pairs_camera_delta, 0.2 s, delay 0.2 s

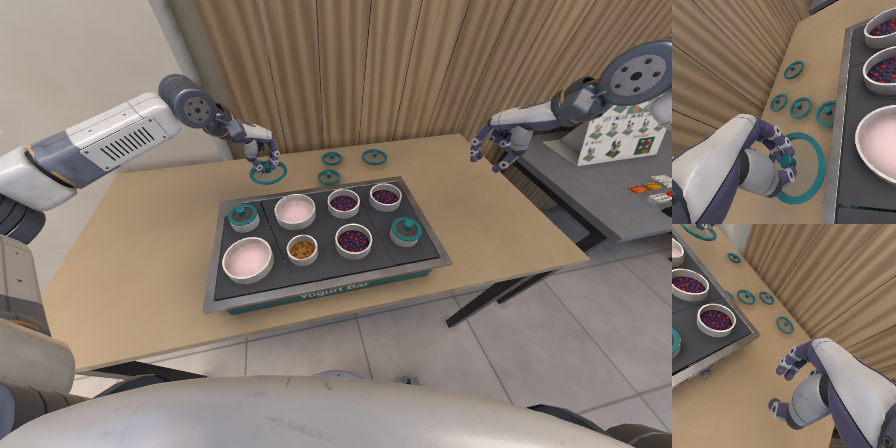R 332 -138 490, -1 62 78, -52 -67 53, 33, tips 15 23 124, 23 71 125, 6 71 125, -10 40 66, -21 39 59. L -186 -153 596, 0 62 78, -62 61 -49, 10, tips 15 -35 123, 24 -61 125, 6 -60 124, -10 -42 57, -22 -42 51. Base. Camera 533, 0 -62 -78

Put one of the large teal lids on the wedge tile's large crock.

R: position x=+0 y=+0 z=+0 thumb thumb_x=+0 thumb_y=+0 thumb_z=+0 index index_x=+0 index_y=+0 index_z=+0 middle middle_x=+0 middle_y=+0 middle_z=+0 little little_x=+0 little_y=+0 little_z=+0 | L: position x=+52 y=+44 z=-54 rotation rx=-0.2 ry=+0.1 rz=+0.0 grip=-10 thumb thumb_x=+2 thumb_y=-16 thumb_z=-5 index index_x=-2 index_y=+9 index_z=-3 middle middle_x=+0 middle_y=+7 middle_z=-3 ring ring_x=+0 ring_y=-2 ring_z=-1 little little_x=+1 little_y=+1 little_z=+1 | base forward=+0 left=+0 turn_left=+0.0
